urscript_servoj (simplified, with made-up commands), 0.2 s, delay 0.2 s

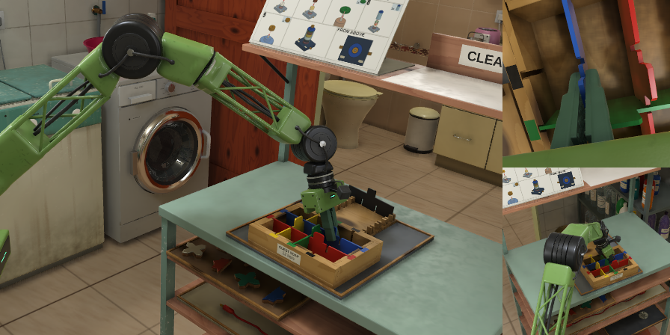R joints 4 41 81 -24 44 63, 1018 -136 44, 24 -30 -92, -78 -62 0, 3. Torso joints 446. Base. Camera 611 -1364 767, 14 91 -39, 99 -13 7
servoj([0.0703, 0.7187, 1.4188, -0.4206, 0.7723, 1.0966])
rq_move(248)
set_torso([0.446])
set_base([0.000, 0.000, 0.0000])

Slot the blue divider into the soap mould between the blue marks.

servoj([0.0695, 0.7198, 1.4235, -0.4231, 0.7673, 1.1006])
rq_move(255)
set_base([0.000, 0.000, -0.0002])
